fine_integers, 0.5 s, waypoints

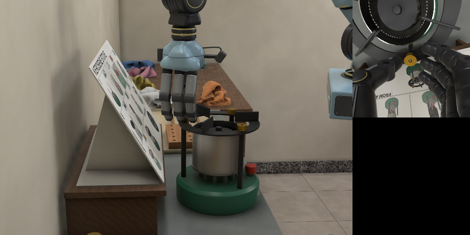R 532 472 1042, 0 -1 -100, 0 100 -1, 31, tips 0 -28 176, 30 26 178, 0 27 179, -30 26 178. Base. Camera 241 1598 1369, 25 -92 -29, -96 -27 0
53247,47181,104188,3,31400,-81,3141,0,-2819,17564,3034,2599,17786,0,2652,17852,-3034,2579,17789,0,0,0

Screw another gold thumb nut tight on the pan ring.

53065,47124,104156,-13868,28185,-53,3146,0,-2777,17552,3034,2557,17793,0,2586,17876,-3034,2596,17789,13,4,-1
